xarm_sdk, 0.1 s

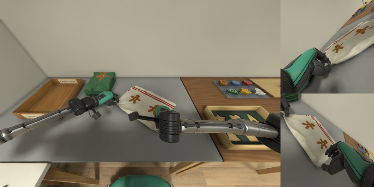R 377 -85 70, 5 -1 -100, 97 -22 5, 32, tips 15 24 124, 21 70 125, 4 71 125, -13 71 122, -28 73 110. L 536 156 21, 33 -28 -90, -72 54 -44, 0, tips 17 -44 122, 22 -58 126, 4 -55 124, -13 -51 122, -28 -54 110. Base. Head 0 36. Camera 150 0 481, 71 0 -70, 0 -100 0
right.set_servo_cartesian([376.6, -85.1, 70.2, 177.0, 0.2, 77.1])
right.set_gripper_position(282)
right.move_thumb(15.0, 23.6, 124.0)
right.move_index(20.6, 70.4, 125.3)
right.move_middle(4.3, 70.5, 125.2)
right.move_ring(-12.8, 70.8, 121.9)
right.move_little(-27.9, 73.1, 109.6)
left.set_servo_cartesian([536.4, 156.1, 21.4, -154.1, -1.3, -127.9])
left.set_gripper_position(0)
left.move_thumb(16.9, -44.0, 122.5)
left.move_index(21.6, -57.7, 125.7)
left.move_middle(4.2, -54.9, 124.1)
left.move_ring(-12.8, -51.3, 121.6)
left.move_little(-27.9, -53.6, 109.6)
base.move(0.0, 0.0, 0.0)
head.move(-0.1, 36.1)

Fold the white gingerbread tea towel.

right.set_servo_cartesian([388.1, -98.0, 82.4, 177.0, 0.1, 83.0])
right.set_gripper_position(329)
right.move_thumb(15.0, 20.4, 124.0)
right.move_index(20.6, 73.2, 125.2)
right.move_middle(4.3, 73.2, 125.2)
right.move_ring(-12.8, 73.6, 121.9)
right.move_little(-27.9, 75.7, 109.6)
left.set_servo_cartesian([536.6, 155.9, 21.4, -154.1, -1.3, -127.9])
left.set_gripper_position(1)
left.move_thumb(18.0, -60.2, 115.3)
left.move_index(19.8, -45.3, 121.0)
left.move_middle(4.5, -51.5, 122.6)
